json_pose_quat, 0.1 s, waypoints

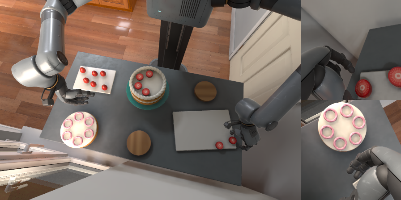R 577 -260 1027, -32 67 -67, 28 -61 -74, 49, tips 17 14 124, 27 80 124, 6 80 124, -16 80 121. L 540 433 870, 0 0 -100, -63 -78 0, 35, tips 17 -11 123, 27 -82 125, 6 -44 75, -13 -40 67. Base. Camera 710 49 1614, -31 -9 -95, -27 96 0
{"right": {"position": [0.577, -0.260, 1.027], "rotation": [0.397, -0.892, -0.198, 0.091], "gripper": 0.049, "thumb": [0.017, 0.014, 0.124], "index": [0.027, 0.080, 0.124], "middle": [0.006, 0.080, 0.124], "ring": [-0.016, 0.080, 0.121]}, "left": {"position": [0.540, 0.433, 0.870], "rotation": [0.000, -0.943, 0.334, 0.002], "gripper": 0.035, "thumb": [0.017, -0.011, 0.123], "index": [0.027, -0.082, 0.125], "middle": [0.006, -0.044, 0.075], "ring": [-0.013, -0.040, 0.067]}, "base": [0.000, 0.000, 0.000]}

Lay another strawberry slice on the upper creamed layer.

{"right": {"middle": [0.006, 0.080, 0.125], "ring": [-0.016, 0.081, 0.121]}, "left": {"position": [0.540, 0.433, 0.866], "rotation": [0.000, -0.944, 0.330, 0.004], "gripper": 0.034, "thumb": [0.017, -0.014, 0.123], "index": [0.026, -0.079, 0.125], "middle": [0.006, -0.044, 0.074], "ring": [-0.013, -0.041, 0.066]}, "base": [0.000, 0.000, 0.001]}
